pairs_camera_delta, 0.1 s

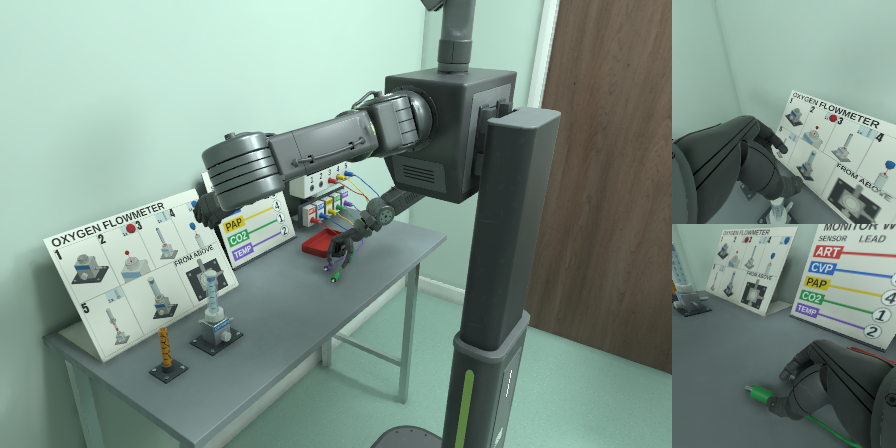R 5 117 1468, -18 97 -16, -95 -14 28, 15, tips 13 20 105, 13 59 105, 5 36 62, -8 34 55, -18 33 50. L -274 -15 1086, -31 47 83, 88 -18 43, 21, tips 13 -16 104, 13 -63 106, 5 -36 62, -8 -34 55, -18 -33 50. Base. Camera 736, 1 -92 -40

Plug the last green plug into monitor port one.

R: position x=-4 y=+24 z=-5 rotation rx=+0.0 ry=+0.8 rz=+0.2 grip=-1 thumb thumb_x=+0 thumb_y=+0 thumb_z=+0 index index_x=+0 index_y=-1 index_z=+0 middle middle_x=+0 middle_y=+0 middle_z=+0 ring ring_x=+0 ring_y=+0 ring_z=+0 little little_x=+0 little_y=+0 little_z=-1 | L: position x=+0 y=+0 z=+0 grip=-1 thumb thumb_x=+0 thumb_y=+0 thumb_z=+0 index index_x=+0 index_y=+0 index_z=-1 middle middle_x=+0 middle_y=-1 middle_z=+0 ring ring_x=+0 ring_y=+0 ring_z=+0 little little_x=+0 little_y=+0 little_z=+0 | base forward=+0 left=+0 turn_left=+0.0
